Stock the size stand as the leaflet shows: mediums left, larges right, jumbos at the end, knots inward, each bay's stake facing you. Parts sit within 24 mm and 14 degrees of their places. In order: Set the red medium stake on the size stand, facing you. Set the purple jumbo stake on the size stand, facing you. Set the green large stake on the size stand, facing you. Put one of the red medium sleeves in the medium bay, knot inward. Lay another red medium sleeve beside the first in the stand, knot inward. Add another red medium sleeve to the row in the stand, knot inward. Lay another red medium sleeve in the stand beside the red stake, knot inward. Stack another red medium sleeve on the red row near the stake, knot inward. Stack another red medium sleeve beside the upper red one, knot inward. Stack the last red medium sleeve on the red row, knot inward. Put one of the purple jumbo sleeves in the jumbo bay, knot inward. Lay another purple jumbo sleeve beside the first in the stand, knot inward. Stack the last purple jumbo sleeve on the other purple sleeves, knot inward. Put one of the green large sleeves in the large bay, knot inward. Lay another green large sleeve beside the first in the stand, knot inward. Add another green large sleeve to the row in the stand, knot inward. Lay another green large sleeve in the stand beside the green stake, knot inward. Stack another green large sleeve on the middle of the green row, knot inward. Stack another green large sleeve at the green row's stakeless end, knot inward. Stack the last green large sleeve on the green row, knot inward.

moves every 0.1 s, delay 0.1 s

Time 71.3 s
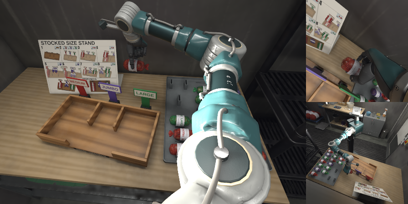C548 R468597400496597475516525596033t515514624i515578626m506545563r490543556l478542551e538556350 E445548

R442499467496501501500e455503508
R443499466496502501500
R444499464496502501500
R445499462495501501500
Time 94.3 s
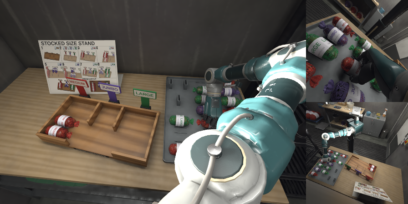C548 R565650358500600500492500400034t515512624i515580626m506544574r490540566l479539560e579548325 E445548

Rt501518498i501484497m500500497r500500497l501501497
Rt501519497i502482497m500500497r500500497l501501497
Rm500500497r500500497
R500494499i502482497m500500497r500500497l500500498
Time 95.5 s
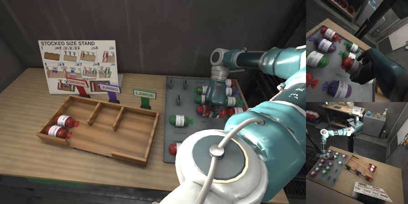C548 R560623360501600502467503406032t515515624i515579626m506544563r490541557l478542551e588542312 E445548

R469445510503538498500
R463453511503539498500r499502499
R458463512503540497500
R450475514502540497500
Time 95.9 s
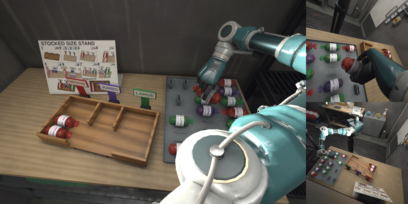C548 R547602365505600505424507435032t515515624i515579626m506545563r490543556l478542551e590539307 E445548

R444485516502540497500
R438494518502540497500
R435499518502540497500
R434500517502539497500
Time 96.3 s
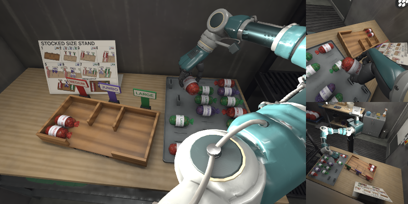C548 R525596372512599501402512485032t515515624i515579626m506545563r490543556l478542551e587536312 E445548

R433500515501538497500
R433500513501536497500
R433501511500533497500
R433501509500531498500
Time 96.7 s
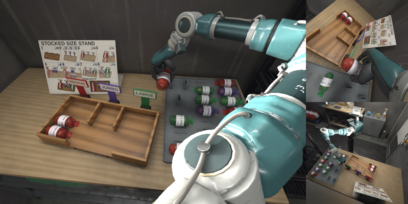C548 R500596378516599493408517535032t515515624i515579626m506545563r490543556l478542551e577537326 E445548

R432501508500531498500
R433500506500530498500
R433500504500530498500
R433500501500528499500e430547532
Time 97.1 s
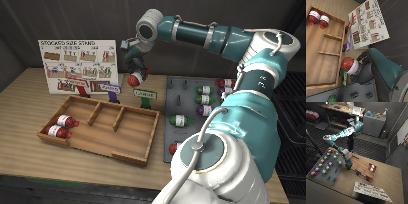C548 R473596381514598485431521569032t515515624i515579626m506545563r490543556l478542551e556556343 E445548

R433499499499527499500e424536525
R434498497499526499500
R435500494499525499500
R437503493499524499500
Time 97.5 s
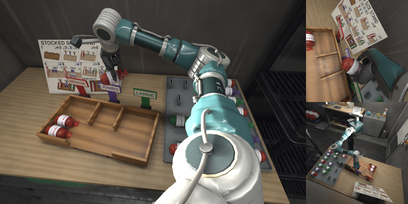C548 R446596381509597478461524589032t515515624i515579626m506545563r490543556l478542551e526568351 E445548

R439507493499523499500
R443515493499522499500
R447524492499520500500
R451533491499517500500
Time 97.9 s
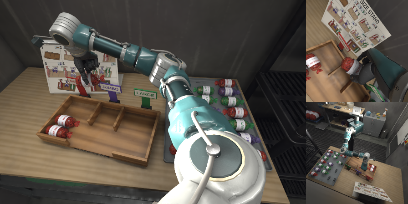C548 R422601379503596473492527596032t515515624i515579626m506545563r490543556l478542551e499572349 E445548

R455540490500516500500
R459543490500514501500e456510480
R463543490500513501500e460509478
R471536492500510501500e465506480
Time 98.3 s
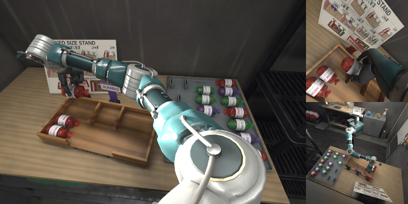C548 R404617375496596471513529595032t515515624i515579626m506545563r490543556l478542551e481576341 E445548

R478530493500508500500
R487519496
R494511497501502501500
R499504499
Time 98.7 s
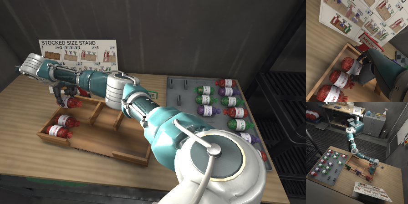C548 R395628374494596471522529593032t515515624i515579626m506545563r490543556l478542551e473578335 E445548

hold
R501499499500500500500
hold
hold
hold
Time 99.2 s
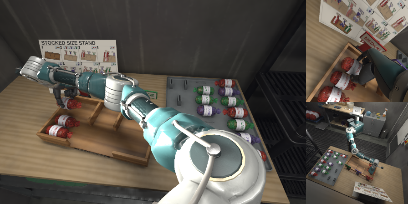C548 R395629374493596472522529593032t515515624i515579626m506545563r490543556l478542551e473578335 E445548

R501498498
R501499498
R501504497
R502511497500501500500
R502518497
R502521498
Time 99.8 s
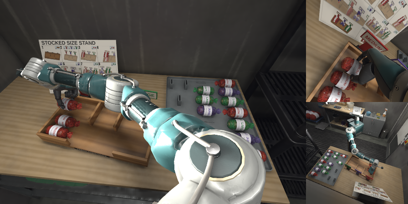C548 R395633373493596472523529593032t515515624i515579626m506545563r490543556l478542551e473580335 E445548

R501521498
R501520498
R501516497
R501512498t501514498i501486498
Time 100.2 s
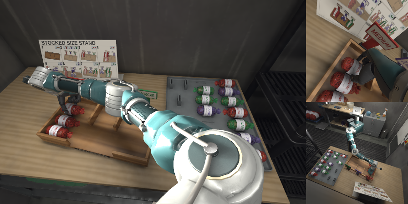C548 R395642373493596472523529593032t515515624i515579626m506545563r490543556l478542551e472583333 E445548

R501507499t500505500i500495500
R501504498t500499500i500501500
Rt500498500i500501500
Rt500498500i500501500
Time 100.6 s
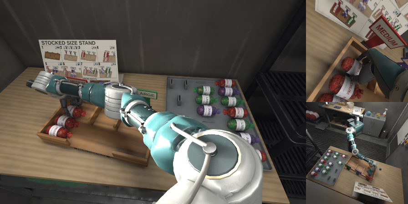C548 R395644373493596472523529593034t515514624i515581626m506545563r490543556l478542551e472584332 E445548

Rt500497500i500501500
Rt500496500i500502500
Rt500496500
Rt500495500
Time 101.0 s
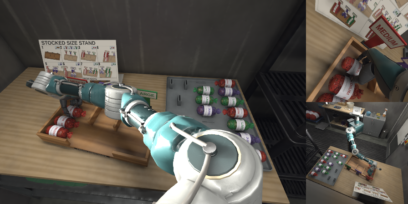C548 R395645373493596472523529593036t515513624i515583626m506545563r490543556l478542551e472584332 E445548

hold
Rt500495500
R500499498t500494500
R500495497
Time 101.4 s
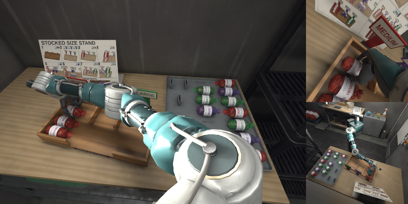C548 R395645373493596472523529593037t516512624i515584626m506545563r490543556l478542551e472584332 E445548

R500492496t499494500
R499489493t499494500
R499490491
R498491489t500495500
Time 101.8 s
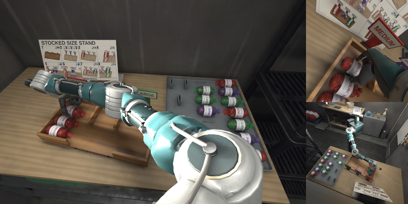C548 R395642372493596472523529593039t515510624i515584626m506545563r490543556l478542551e472583333 E445548

R499494490
R500495494t501500500
R500495497t500503500
R501490498t500504500i500497500
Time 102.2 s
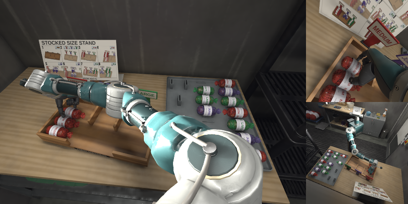C548 R394639369493596472523529593044t515506624i515585626m506545563r490543556l478542551e473583333 E445548

R503485500500499500500i501497500
R508475502500497500500i500499500
R512466502501494500500t500499500i500502500m500499504r500499502l500499501e515488515
R519453502501491500500t500499500m500500506r500498506l501498505e522484520
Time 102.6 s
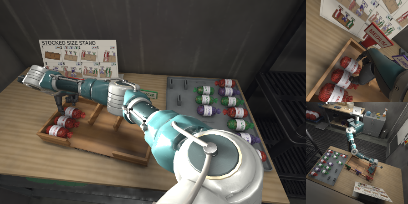C548 R396632370493596472520529593039t515510624i515583626m506545563r490543556l478542551e477581337 E445548

R524445502501489500500m500500506r500499504l500499504e526482521
R528442501500487500500m500500506r501497504l500499503e529482520
R532444499501485500500m500499505r500498504l500500502e532481520
R538452497501481499500e539486518
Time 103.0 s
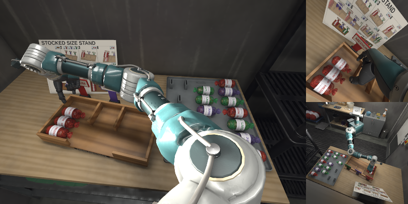C548 R406611371498596473505527596041t515509624i515585626m506544571r490540561l478540555e489574345 E445548

R544462496501478499500m500500502r500500502l501500502e547490516
R552476495501474500500r500500502e558494514
R558485494502471500500l500500502e570494511
R564493493502468500500l500500502
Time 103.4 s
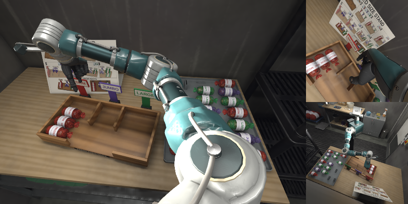C548 R425597370506597477473524593041t515508624i515585626m506544574r490540565l479540558e512570351 E445548

R567497492502467501500r500501501
R568500491501466501500
R567500489501466502500
R567499488501466502500
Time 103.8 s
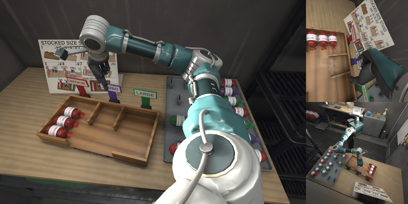C548 R452596367514598485434521572041t515508624i515585626m506544574r490540566l478540559e546562347 E445548

R567499486501465502500
R567499484501465503500
R566499482500466503500e557441447
R567499482499466503500e546458447
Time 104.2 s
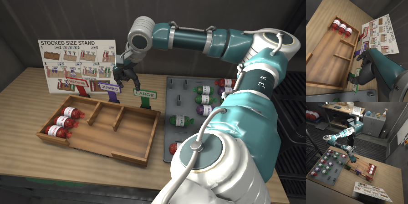C548 R479596361516599495407517533041t515508624i515585626m506544574r490540566l478540559e574537329 E445548

R567499482499466504500e538476449
R567500481499466504500e533490452
R566500479498466503500
R565500477498466503500
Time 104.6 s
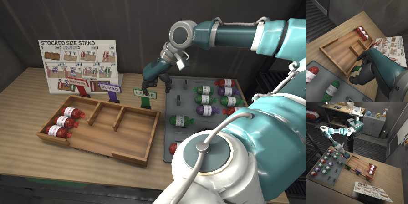C548 R505596354512599502402512487041t515508624i515585626m506544574r490540566l478540559e588531309 E445548

R564500475498466503500
R564500473497466502500
R564501473497466502500
R561507474497467501500
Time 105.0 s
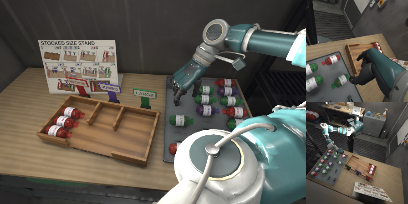C548 R531596344506600505418508443041t515508624i515585626m506544574r490540566l478540559e595533294 E445548

R557514476497469501500
R551524477497472500500
R547533478497474500500
R542543478497477500500
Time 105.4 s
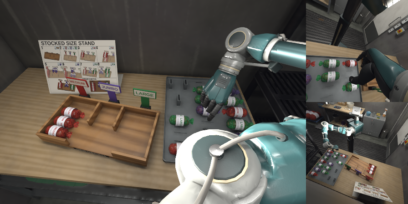C548 R553603334501600504449504414041t515508624i515585626m506544574r490540566l478540559e598534285 E445548

R539550479497479499500
R535552481498481499500
R531550483498482499500
R525542485498485499500
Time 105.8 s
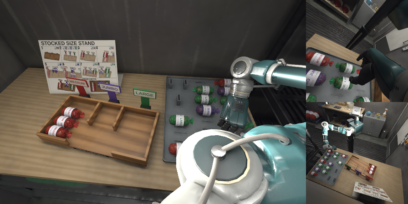C548 R568623326499600502475501403041t515508624i515585626m506544574r490540566l478540559e598538285 E445548

R518533488499489499500e500511507
R510522493500493500500
R505514496
R501506499
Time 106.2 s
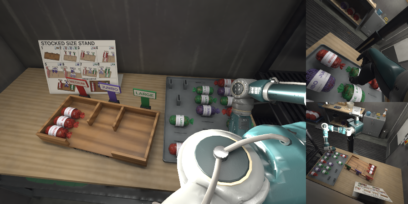C548 R575636321499600500489500401041t515508624i515585626m506544574r490540566l478540559e598541286 E445548

R499501500500500499500
hold
hold
hold
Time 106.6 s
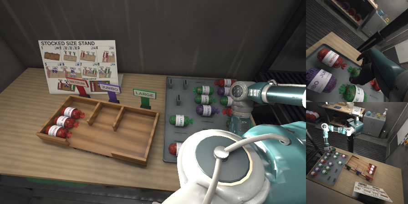C548 R575637321500600500490500401041t515508624i515585626m506544574r490540566l478540559e598541286 E445548

B499500500
B492496500
B480489499
B466481499
B458477499
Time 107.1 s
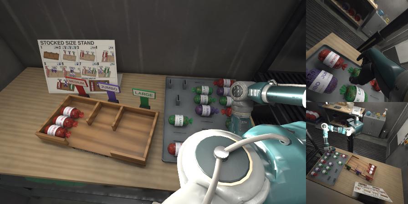C548 R576636321501600500489500401041t515508624i515585626m506544574r490540566l478540559e603541286 E445548

B458477499
B467482499
B482490500
hold
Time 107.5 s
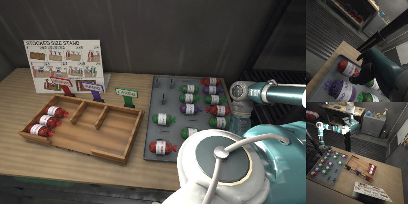C548 R574637321499600500489500401041t515508624i515585626m506544574r490540566l478540559e597541286 E445548

hold
hold
hold
hold
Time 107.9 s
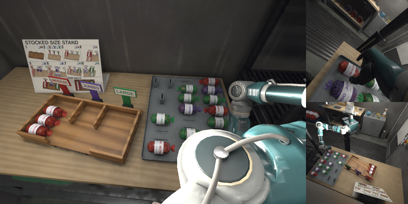C548 R575636321500600500490500401041t515508624i515585626m506544574r490540566l478540559e599541286 E445548

hold
hold
hold
hold
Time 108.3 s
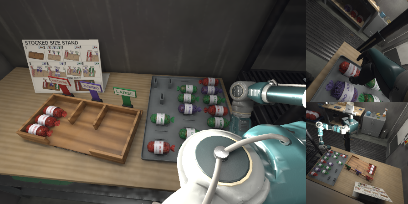C548 R575637321500600500489500401041t515508624i515585626m506544574r490540566l478540559e598541286 E445548

hold
R497507499500499500500
R495514498500498500500
R494522498500498500500
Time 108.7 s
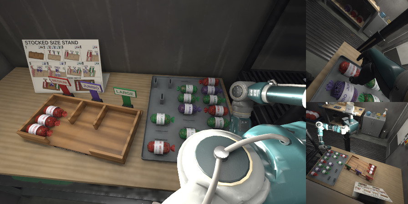C548 R575638321500600500490500400041t515508624i515585626m506544574r490540566l478540559e598542288 E445548

R495525498500498499500
R497522498
R498516499t500503500i500498500
R499509499t500505500i500496500
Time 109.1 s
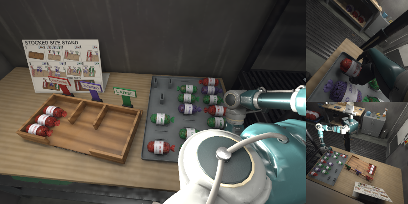C548 R574648320501600500492500400041t515509624i515585626m506544574r490540566l478540559e598545292 E445548

R499504500i500496500
Rt500504500i500496500
Rt500498500i500495500
Rt500501500i500498500
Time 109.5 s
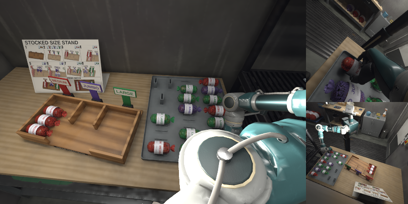C548 R574649321500600500492500400035t515512624i515580626m506544574r490540566l478540559e597546293 E445548

Rt500509499i500492499m500500498r500500498l501500499
R498500500t501517498i501487498m500500497r500500497l501500497
Rt501518498i501484498m500500497r500500497
Rt501519497i502482497m500500497r500500497l500500498
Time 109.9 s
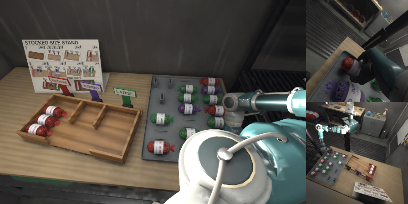C548 R574649321500600500492500400032t515514624i515579625m506544571r490540563l479540557e597546293 E445548

Rt501519497m500500497r500500497l500500498
Rm500500497r500500497l500500498
Rm500500497r500500497l501501498
R499497499
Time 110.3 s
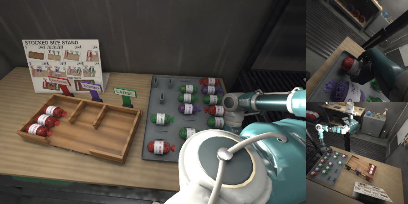C548 R574649321500600500492500400032t515514624i515579625m506544568r490540560l479540554e597546293 E445548

R499491499m500500497r500501497l500501498
R498483500500501500500
R496474502500502500500m500500497l500500498e502493491
R491468506500506500500e501494493
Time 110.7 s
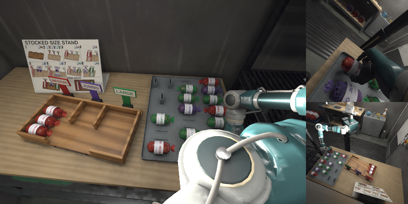C548 R573644321500600500491500400032t515514624i515579625m506544564r490541557l479541552e598544290 E445548

R484466513499511500500m500501498r500501499l500501499e500496498
R474469522499518500500e498501507
R465474531499525500500
R457480537500531500500r499501499
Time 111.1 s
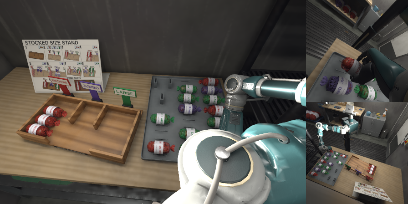C548 R564631329500600499468499405033t515514624i515579626m506545563r490542556l478542551e597543291 E445548

R452484541500534501500
R450486542500536501500
R450487543500537501500
R450487543500537501500
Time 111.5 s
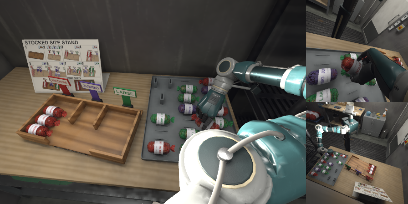C548 R545625346498600498427497432033t515514624i515579626m506545563r490542556l478542551e595546300 E445548

R450487543500537501500
R450486543501537501500
R450486543501537501500
R450486543502537502500
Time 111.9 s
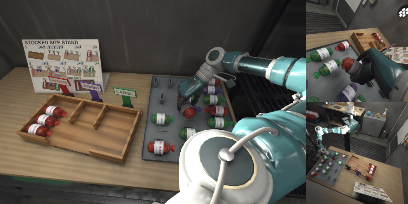C548 R526619364496600498403496477033t515514624i515579626m506545563r490542556l478542551e591547308 E445548

R450486543502537502500
R451486542502536501500
R452487542502536501500
R454487540503534501500e478494528
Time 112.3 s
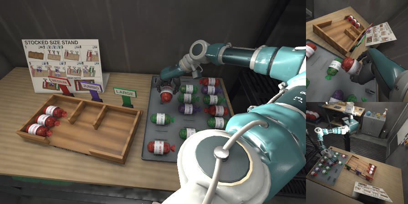C548 R506614381494600500404494527033t515514624i515579626m506545563r490542556l478542551e585544318 E445548

R456487537503532501500e477500528
R458487535503530501500
R458488535503531501500
R457488536503532501500
